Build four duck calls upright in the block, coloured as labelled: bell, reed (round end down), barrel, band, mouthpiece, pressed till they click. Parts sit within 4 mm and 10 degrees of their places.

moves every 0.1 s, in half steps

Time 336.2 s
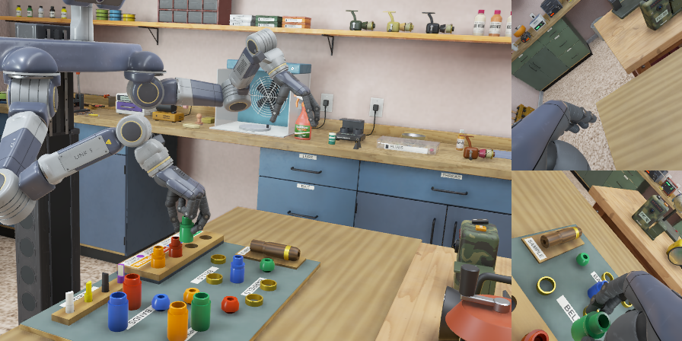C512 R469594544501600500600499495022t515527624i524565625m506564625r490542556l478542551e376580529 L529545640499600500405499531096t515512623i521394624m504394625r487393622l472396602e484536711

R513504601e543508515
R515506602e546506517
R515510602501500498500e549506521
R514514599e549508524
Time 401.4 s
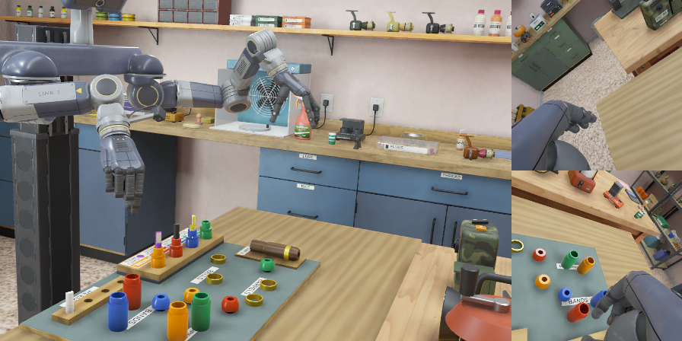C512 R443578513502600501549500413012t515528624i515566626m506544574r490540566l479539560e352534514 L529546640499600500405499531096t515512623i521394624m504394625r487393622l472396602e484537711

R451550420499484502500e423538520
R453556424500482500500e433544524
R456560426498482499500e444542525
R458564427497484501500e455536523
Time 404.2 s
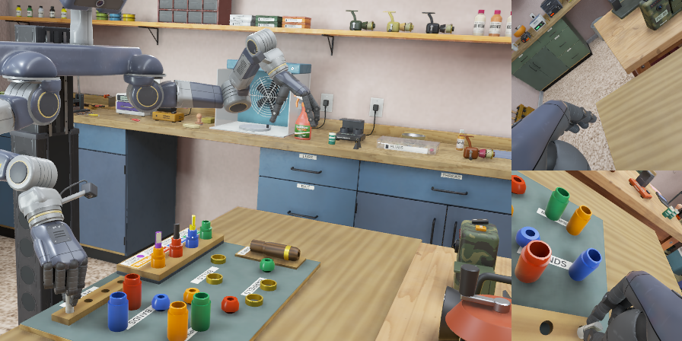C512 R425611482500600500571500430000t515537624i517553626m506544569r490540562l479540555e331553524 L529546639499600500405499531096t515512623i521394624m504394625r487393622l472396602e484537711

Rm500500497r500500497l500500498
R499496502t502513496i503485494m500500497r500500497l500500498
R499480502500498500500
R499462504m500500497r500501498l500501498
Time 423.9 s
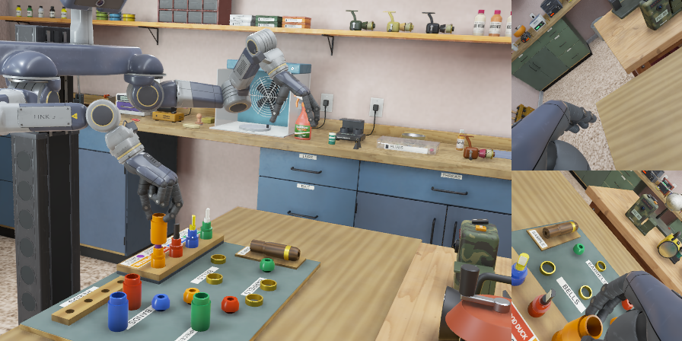C512 R454587536501600500600499495021t515528624i524563625m507564625r490543556l478542551e352540514 L529546640499600500405499531096t515512623i521394624m504394625r487393622l472396602e484537711

R497508501
R497508501
R499510502
R499510502
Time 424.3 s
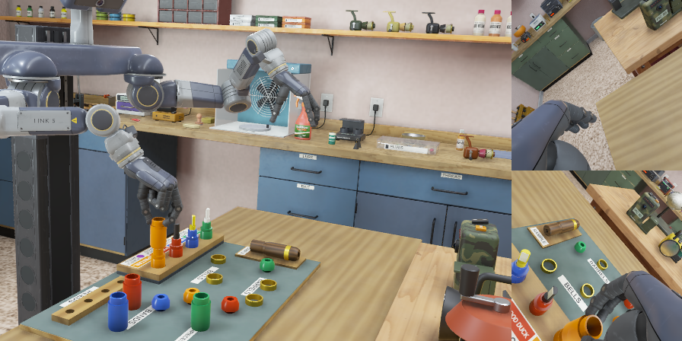C512 R454590536501600500600499495021t515528624i524563625m507564625r490543556l478542551e352541514 L529546640499600500405499531096t515512623i521394624m504394625r487393622l472396602e484537711

R499508502
R497510501t503521494m499492497
R497514501t504523492i497488496m499491496
R497518501t504526490i497487495m499490496
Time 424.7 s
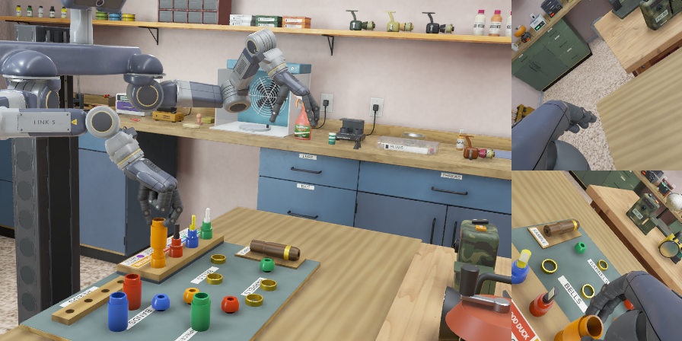C512 R455590536502600500600498495020t516528624i524562625m506563623r490543556l478542551e352542515 L528545640499600500405499531096t515512623i521394624m504394625r487393622l472396602e484537711

R497522498t504527490i498486495e500506500
R497524498i498486495m500491497e498502499
R495528497t502527491
R495532497
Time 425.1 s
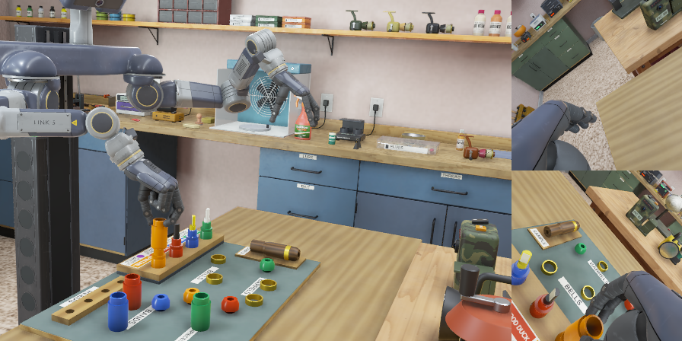C512 R455590537503600500600497495020t517527624i524562625m506562622r490543556l478542551e352542514 L528546640499600500405499531096t515512623i521394624m504394625r487393622l472396602e484537711

R493536495
R495540494
R501502496500500500500
hold
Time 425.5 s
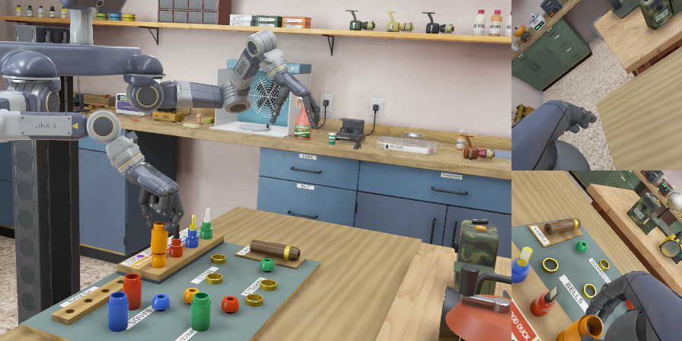C512 R456591536503600499600497495020t515528624i524563625m506563624r490543556l478542551e353543515 L529546639499600500405499531096t515512623i521394624m504394625r487393622l472396602e484537711

hold
Rm500489496
hold
hold
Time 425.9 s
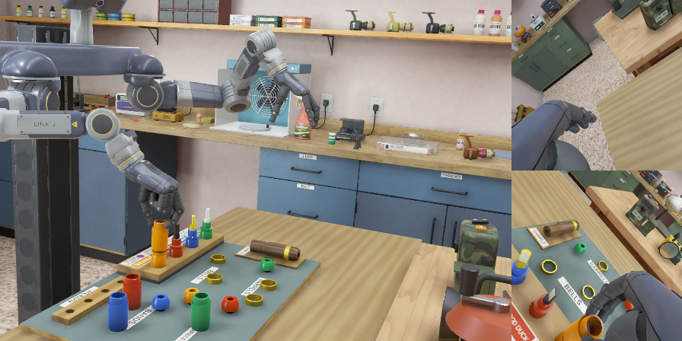C512 R455591537503600499600497495020t515528624i524563625m506563624r490543556l478542551e352542515 L528545640499600500405499531096t515512623i521394624m504394625r487393622l472396602e484537711

Rt504525492i498487496m500490496
Rt504518495i498490497m500493497
R499502502
R498506503
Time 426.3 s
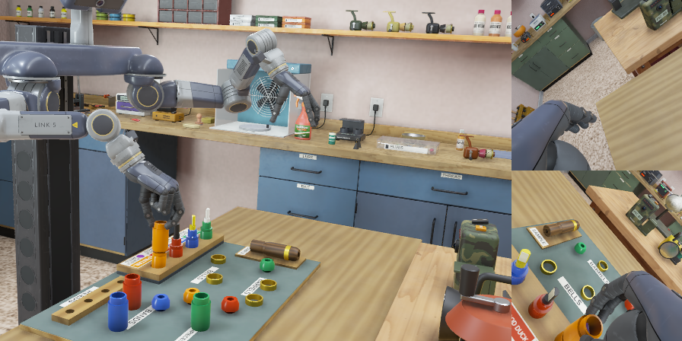C512 R455592536503600500600497495020t517528624i524563626m506563624r490543556l478542551e352543515 L529546640499600500405499531096t515512623i521394624m504394625r487393622l472396602e484537711

R496508502
R497508501
R500510500
R499510502t502520494i498489496m500493497
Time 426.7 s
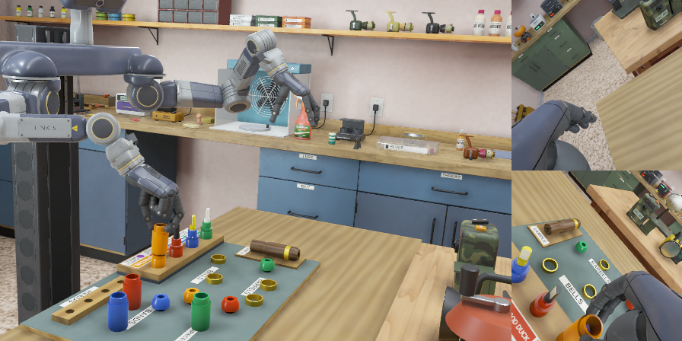C512 R455593537503600500600497495020t517528624i524563626m506563623r490543556l478542551e352544515 L529545640499600500405499531096t515512623i521394624m504394625r487393622l472396602e484537711

R499512502t502522493i498487496m500491497
R497514501t502525491i498486495m500490496
R497514501t502527491i498485495m500489496e500502500
R499518502
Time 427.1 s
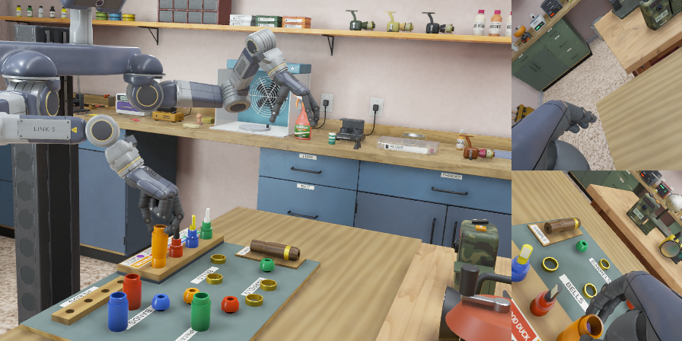C512 R455594536504600499600496495020t517528624i524563625m506563623r490543556l478542551e352544515 L528545640499600500405499531096t515512623i521394624m504394625r487393622l472396602e484537711

R499522502i498486495
R498526503t501527490m500491497
R496532502
R497536501
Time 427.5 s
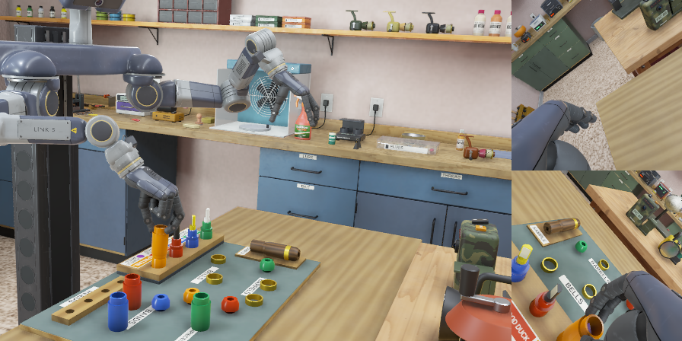C512 R455594536505600499600495495020t516528624i524562625m506563623r490543556l478542551e352544515 L528545640500600500405500531096t515512623i521394624m504394625r487393622l472396602e484537711

R497540501
R501502498500500500500
hold
hold
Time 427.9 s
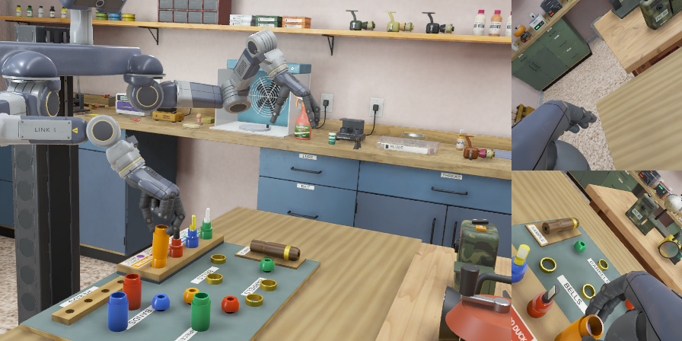C512 R456594536504600499600496495020t515528624i525562625m506564624r490543556l478542551e352545515 L529546639499600500405499531096t515512623i521394624m504394625r487393622l472396602e484537711

hold
hold
R499504502t504526491m499489495
Rt503521494i498489497m499491497
R499502502t501508498i499496499m500497499
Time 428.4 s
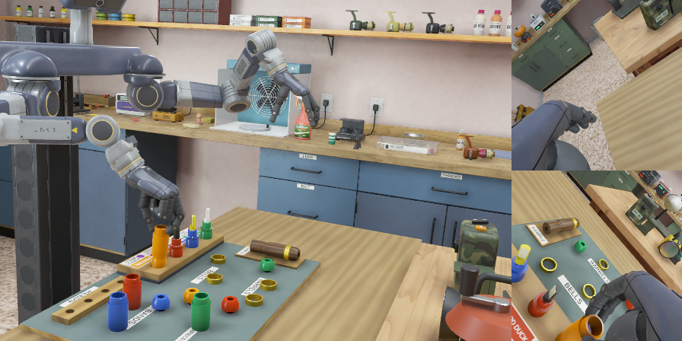C512 R456594536504600499600496495020t515528624i525562625m505563624r490543556l478542551e352545515 L529545640499600500405499531096t515512623i521394624m504394625r487393622l472396602e484537711

R499498502t500499500i500501500m501501500
Rt500498500i500502500m501502500
Rt500497500i500503500m500503500
Rt500497500i500504500m500504500
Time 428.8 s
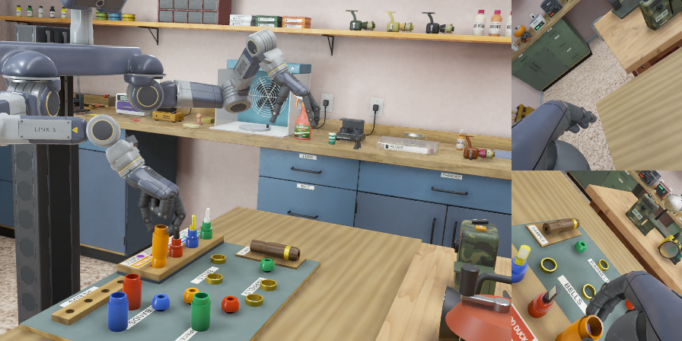C512 R456594536504600499600496495026t514525624i525565626m506566624r490543556l478542551e352545515 L529546640499600500405499531096t515512623i521394624m504394625r487393622l472396602e484537711

Rt500494500i500508500m500507501r500500503l500500502
Rt501494501i499507500r500498506l501498505
Rr500496505l501497505
Rt501499500r500498505l501498505
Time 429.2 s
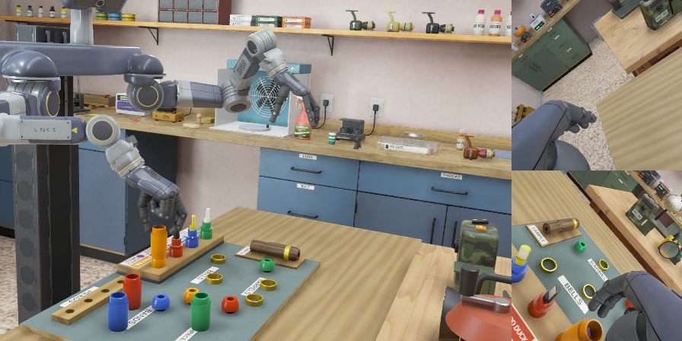C512 R456594536505600499600495495039t515519625i524573626m506572625r490541561l479540556e352545515 L529546640499600500405499531096t515512623i521394624m504394625r487393622l472396602e484537711

Rt500502500r500500503l500500503
Rr500501503l500500502
Rr500500502l500500502
hold
R498500499r500499501
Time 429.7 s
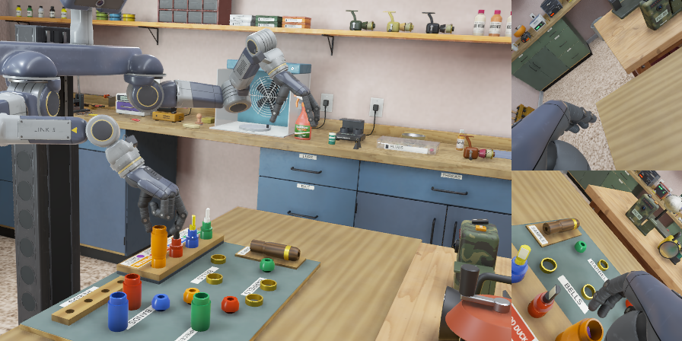C512 R456594536505600499600495495037t515520625i524573626m506573625r490541565l478539559e352545515 L529546640499600500405499531096t515512623i521394624m504394625r487393622l472396602e484537711

hold
Rr500500501
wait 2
R497486501t500498500i500503500m500503500
R497474498t500497500
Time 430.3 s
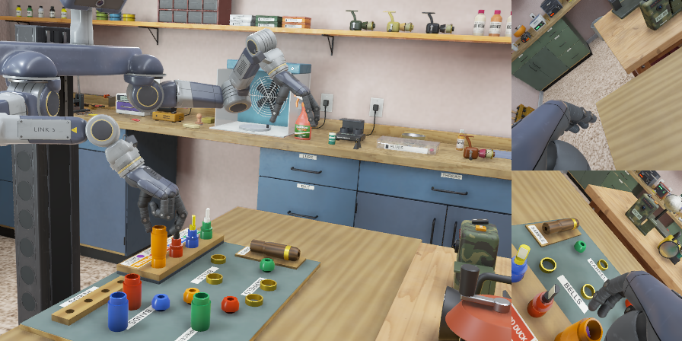C512 R456593536505600499600495495038t515520625i524573626m506573625r490541566l478540559e352544515 L529546640499600500405499531096t515512623i521394624m504394625r487393622l472396602e484537711

R495476482i500502500
R491490460501500503500t500499500e487492501
R486508435e485500504
R484522417e481514506
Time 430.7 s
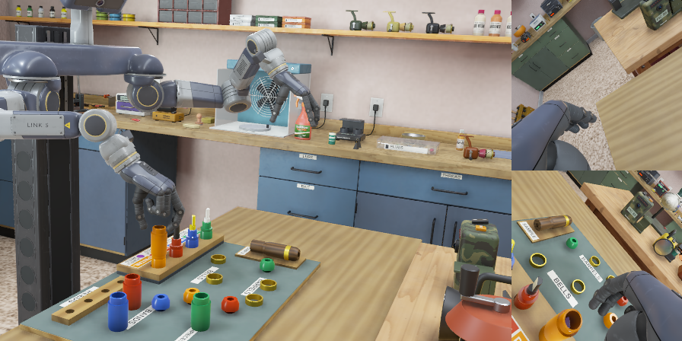C512 R454591527503600499600497495042t515518624i524575626m506575625r490541566l478540559e349543515 L529545640499600500405499531096t515512623i521394624m504394625r487393622l472396602e484536711

R483528408502500501500e484522506
R484528407501500503500
R486528408
R486526415499500502500
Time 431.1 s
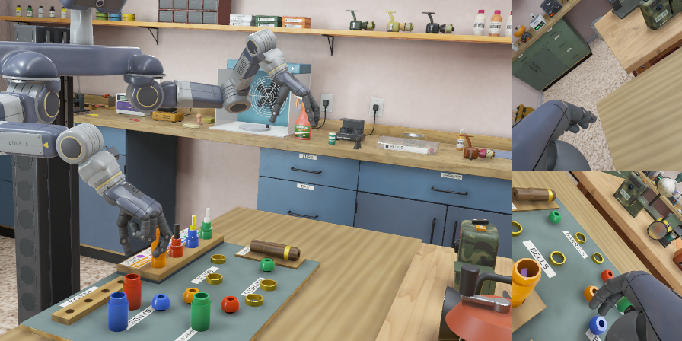C512 R451597507502600500600498495042t515518624i524575626m506575625r490541566l478540559e347548516 L529546640499600500405499531096t515512623i521394624m504394625r487393622l472396602e484537711

R488520436e510512500
R491512460499500502500
R495504482
R498500496500500500500
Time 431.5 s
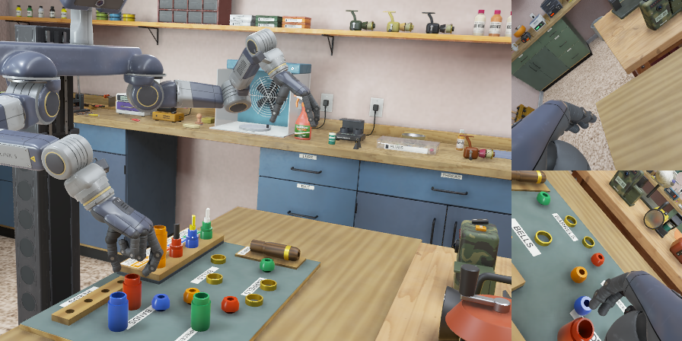C512 R449601496501600500600499495042t515518624i524575626m506575625r490541566l478540559e348550516 L529546639499600500405499531096t515512623i521394624m504394625r487393622l472396602e484537711

hold
hold
R501508503
R501518503t500505500i500495500m500496500
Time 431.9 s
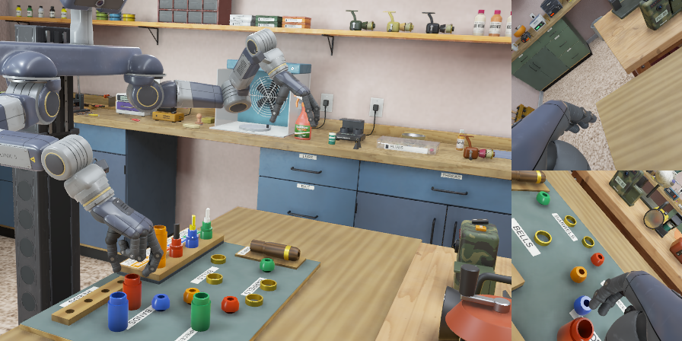C512 R449601496501600500600499495042t515518624i524575626m506575625r490541566l478540559e348551517 L529546640499600500405499531096t515512623i521394624m504394625r487393622l472396602e484537711

R499522502t500506500i500494500m500495500
R499520502i500494500m500495500
Rt500505500i500494500m500495500
R498502503t500504500i500494500m500495500
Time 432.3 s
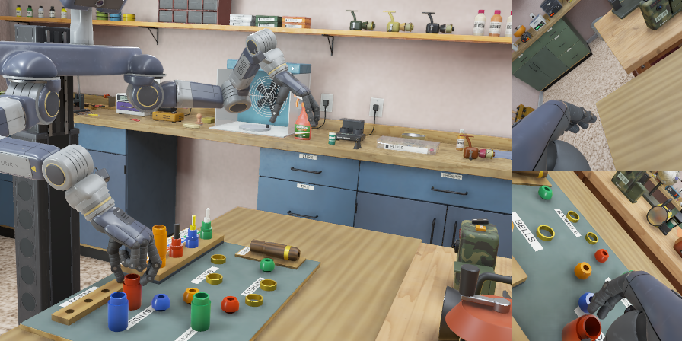C512 R449605496501600500600499495030t515524625i524568626m506570625r490541566l478540559e348553517 L529546639499600500405499531096t515512623i521394624m504394625r487393622l472396602e484537711

Rt500504500i500494500m500495500
Rt500505500i500494500m500495500
Rt500500499i500499500m500495500
Rt501506499i499496499m500498499
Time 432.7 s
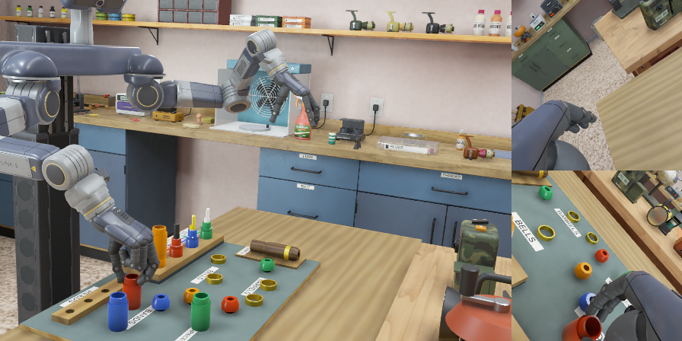C512 R449605497501600500600499495024t515526625i524564626m506565626r490541566l478540559e348553517 L529546640499600500405499531096t515512623i521394624m504394625r487393622l472396602e484537711

Rt502517495i498492497m500494497r500500498l501500498
Rt502522493i498490496m500493496r500500497
Rt502520494i499489497l501500497
Rm499492497r500500497
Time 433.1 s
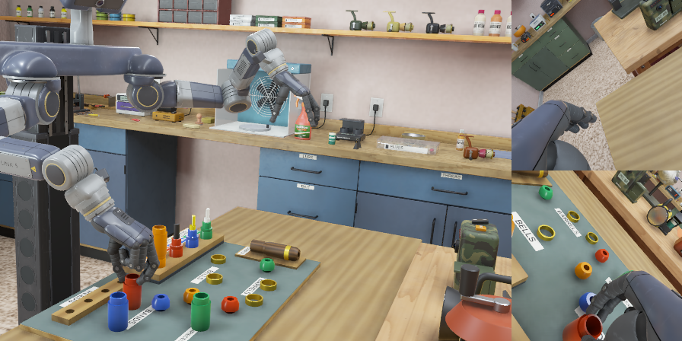C512 R449606496501600500600499495021t515529624i524564626m507564625r490540564l479540557e348553517 L529546639499600500405499531096t515512623i521394624m504394625r487393622l472396602e484537711

R499496502i498488497r500500497l500500498
R499480502500498500500l500500498
R499460504500496500500r500500497l500500498
R503432514500492500500e503462492
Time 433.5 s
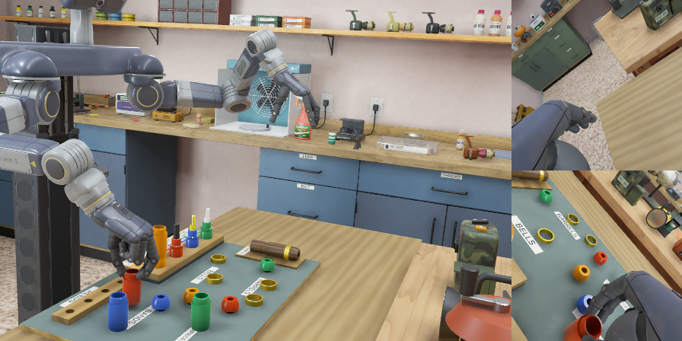C512 R449603496501600500600499496020t515528624i524564626m506564625r490540561l479540555e348552517 L529546639499600500405499531096t515512623i521394624m504394625r487393622l472396602e484537711

R504410527500490500500i498488496r500501497l500501498e504448491
R507408546501490498500e505454493
R512418567501490498500e506458495
R516436583501490498500r500501498l500501498
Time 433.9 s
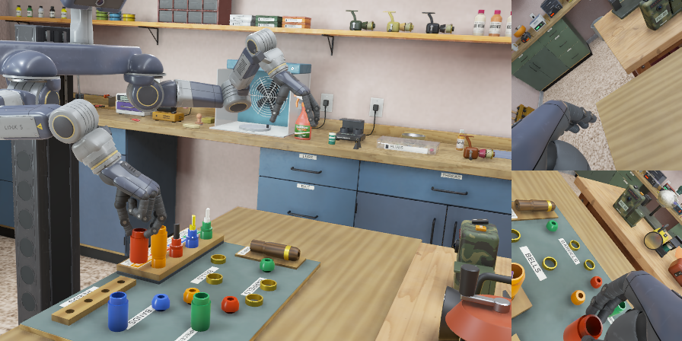C512 R451583506502600500600498504020t515528624i524564626m506563625r490541558l479541553e348541515 L529546640499600500405499531096t515512623i521394624m504394625r487393622l472396602e484537711

R517452592500490500500
R518464597501490498500e521476495
R517476602503490499500t502520494i498488496r499501499e525476495
R521484604503492499500e533480494
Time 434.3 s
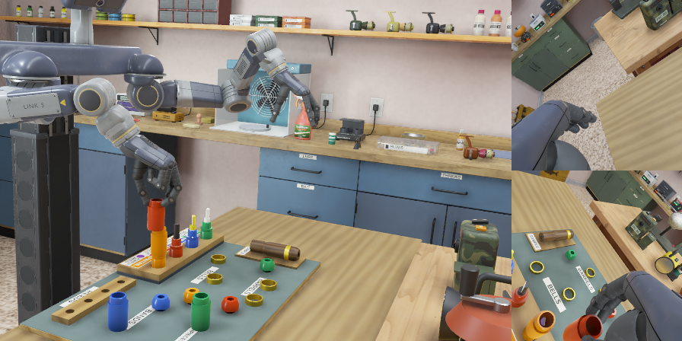C512 R456575527502600501599498512020t515528624i524563626m506563625r490542556l478542551e352535514 L529545639499600500405499531096t515512623i521394624m504394625r487393622l472396602e484536711

R521492604501492498500e538482494
R519504600501490498500r500501500e544484496 L499500502
R517514589501490498500
R510522560501492498500
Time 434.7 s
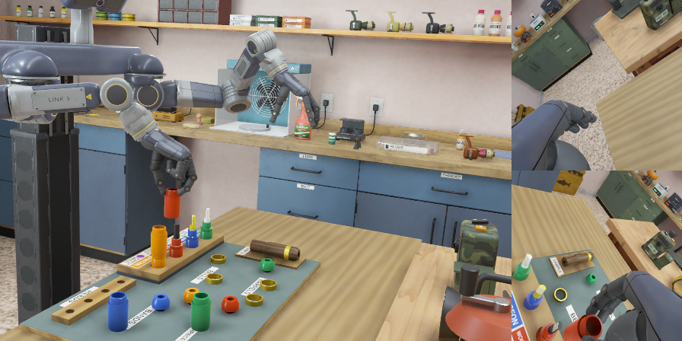C512 R460576548502600502598497518020t514528624i524563626m506563625r490543556l478542551e361532513 L529546640499600500405499531096t515512623i521394624m504394625r487393622l472396602e484537711

R504526529501494498500
R499518512
hold
hold
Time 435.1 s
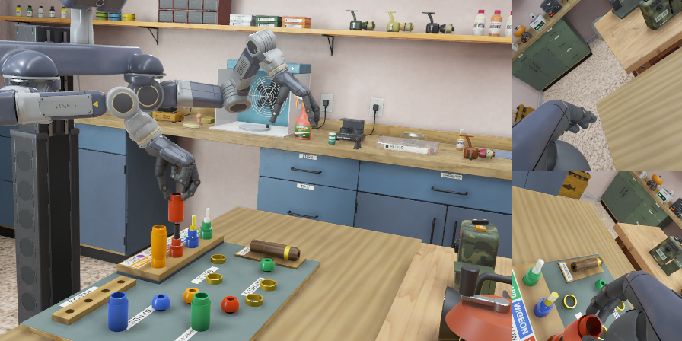C512 R461579553503600502598497521020t514528624i524563626m506563625r490543556l478542551e363534513 L529546640499600500405499531096t515512623i521394624m504394625r487393622l472396602e484537711

hold
R501498498502500501500
R502498497503500502500
R502502497
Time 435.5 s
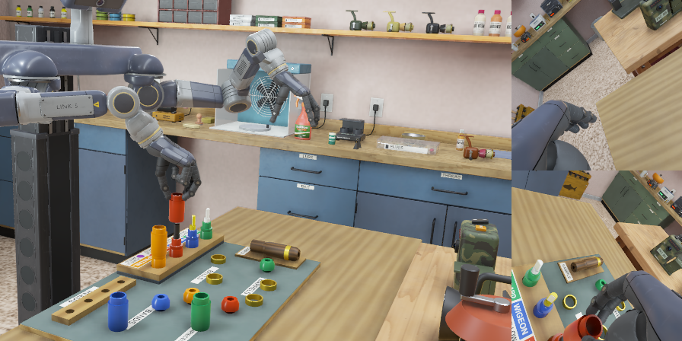C512 R461579552502600504598497521020t514528624i524563626m506563625r490543556l478542551e363534513 L529546640499600500405499531096t515512623i521394624m504394625r487393622l472396602e484537711

R501506498
R498508499
R497508501
R497510501
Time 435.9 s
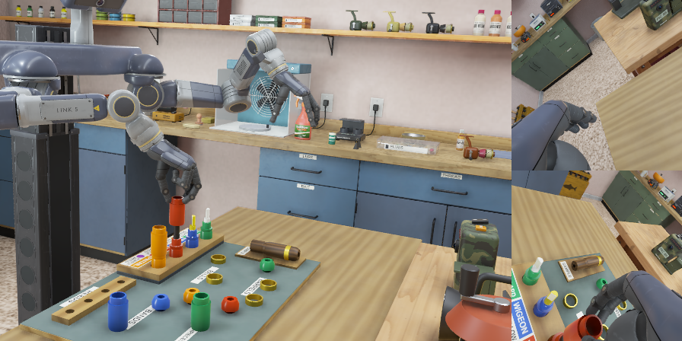C512 R462581552502600504598497521020t514528624i524563626m506563625r490543556l478542551e363536513 L529546640499600500405499531096t515512623i521394624m504394625r487393622l472396602e484537711

R499510502
R499510502
R497508501
R497508501
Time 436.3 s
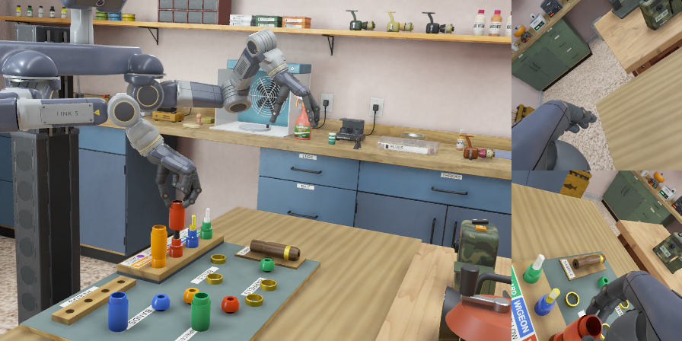C512 R462584552502600504598497521020t514528624i524563626m506563625r490543556l478542551e363537513 L529546640499600500405499531096t515512623i521394624m504394625r487393622l472396602e484537711

R497510501
R498510503e503498499
R499508502
R499508502
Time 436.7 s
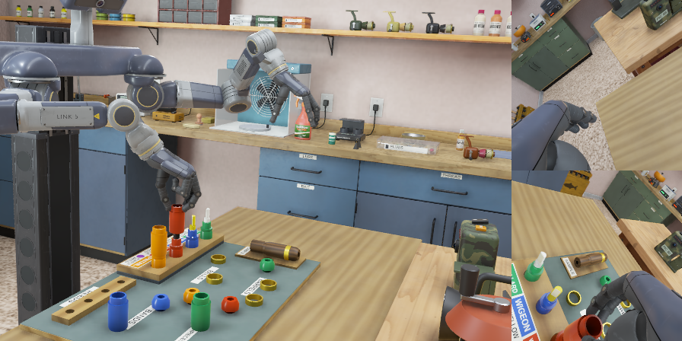C512 R462586552502600504598497521020t514528624i524563626m506563625r490543556l478542551e363537513 L529546640499600500405499531096t515512623i521394624m504394625r487393622l472396602e484537711

R497510501
R497510501
R497508501
R499508502
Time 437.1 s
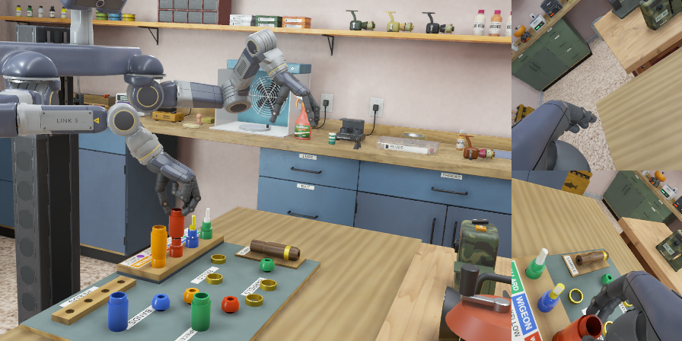C512 R462588552502600504598497521020t514528624i524563626m506563625r490543556l478542551e363539513 L529546640499600500405499531096t515512623i521394624m504394625r487393622l472396602e484537711

R499510502
R499510502
R497508501
R497508501
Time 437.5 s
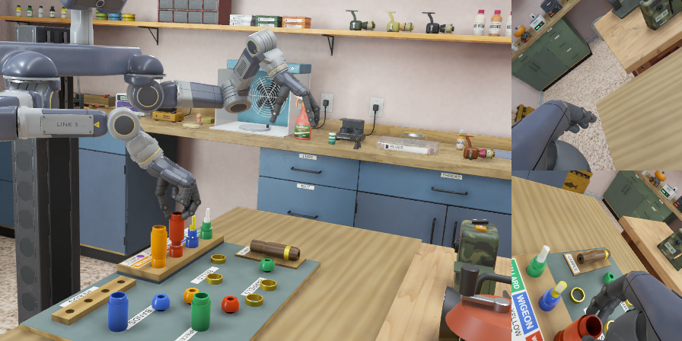C512 R462591552502600504598497521020t514528624i524563626m506563625r490543556l478542551e363540513 L529546640499600500405499531096t515512623i521394624m504394625r487393622l472396602e484537711

R497510501
R497510501
R499510502t502521493i498486495
R500510500
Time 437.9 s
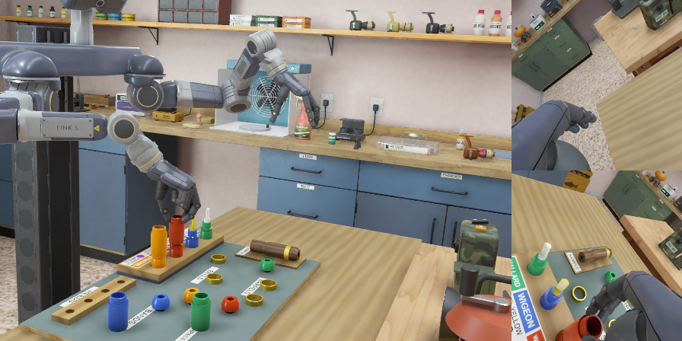C512 R462593552502600504598497521020t514528624i524563626m506563625r490543556l478542551e363541513 L529546640499600500405499531096t515512623i521394624m504394625r487393622l472396602e484537711

R497512501t503523493m500492497
R497514501t504525492i498485495m500490497
R497514501t504527490i498484494m500490496
R497516501
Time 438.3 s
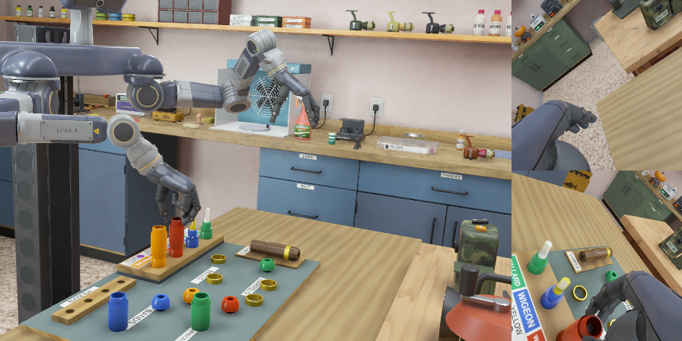C512 R462594552503600504598496521020t514528624i524562625m506563624r490543556l478542551e363543513 L528546640499600500405499531096t515512623i521394624m504394625r487393622l472396602e484537711

R497520501
R497522501
R496526499i497487496m500490497
R496530499
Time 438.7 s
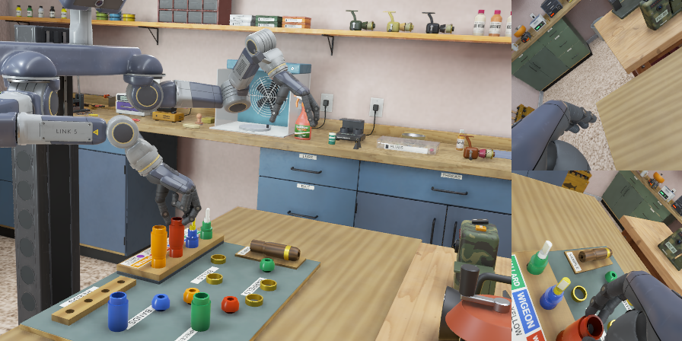C512 R462594552504600503598496521020t514528624i524562625m506562623r490543556l478542551e363543513 L528545640499600500405500531096t515512623i521394624m504394625r487393622l472396602e484537711

R496534499e506508502
R496538499e506508502
R496544499
R501502498500500500500
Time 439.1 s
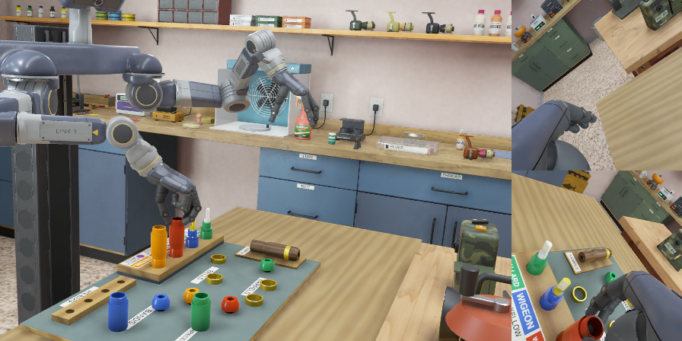C512 R462594552504600503598495521020t514527624i524562625m506562623r490543556l478542551e363543513 L528545640500600500405500531096t515512623i521394624m504394625r487393622l472396602e484537711

hold
hold
Rt504527491i498485495m500489496
hold
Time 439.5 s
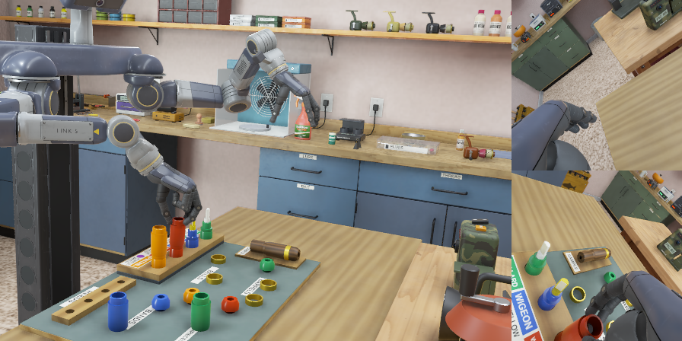C512 R462594552504600503598495521020t514528624i525562626m506563624r490543556l478542551e363543513 L529546640499600500405499531096t515512623i521394624m504394625r487393622l472396602e484537711

hold
Rt503525491i497487495
R500502500t501513497i498494498m500495498
R499498502t500500499i500501500m500501500
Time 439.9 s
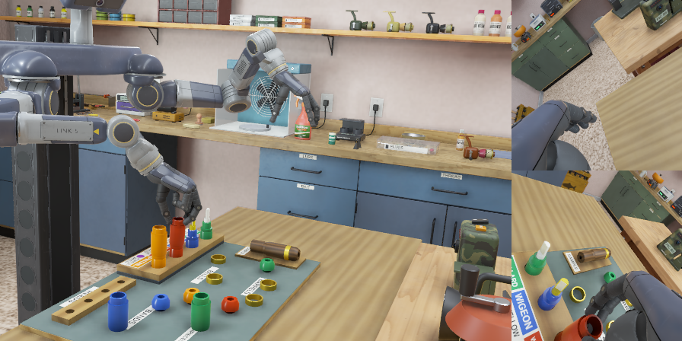C512 R462594552504600503598495521020t514528624i525562626m507563624r490543556l478542551e363543513 L529546640499600500405499531096t515512623i521394624m504394625r487393622l472396602e484537711

Rt500498500i500502500m500502500
Rt500497500i500503500m500503500
R497498501t500497500i500503500m500504500
Rt500493500i500509500m500508500r500499502l500499501
